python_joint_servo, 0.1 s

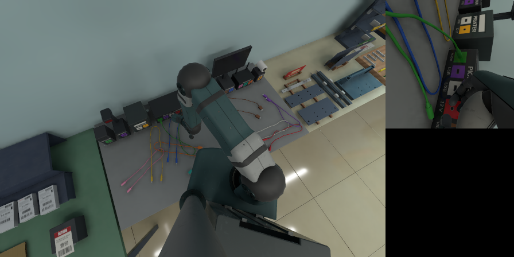R joints -51 67 119 -60 -56, 386 373 39, 67 3 -74, -5 100 0, 10, tips 18 30 106, 18 65 108, 6 44 74. Torso joints 778. Base. Head 15 69. Camera -6 187 903, 35 9 -93, 25 -97 0
arm.servo_j([-0.892, 1.165, 2.086, -1.045, -0.983])
arm.gripper.move(0.010)
arm.move_thumb(0.018, 0.030, 0.106)
arm.move_index(0.018, 0.065, 0.108)
arm.move_middle(0.006, 0.044, 0.074)
torso.move(0.778)
base.move(0.000, 0.000, 0.000)
head.move(0.258, 1.200)

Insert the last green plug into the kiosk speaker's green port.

arm.servo_j([-0.889, 1.184, 2.071, -1.056, -0.989])
arm.gripper.move(0.013)
arm.move_thumb(0.017, 0.028, 0.106)
arm.move_index(0.017, 0.067, 0.108)
base.move(0.000, 0.000, -0.001)
head.move(0.255, 1.200)
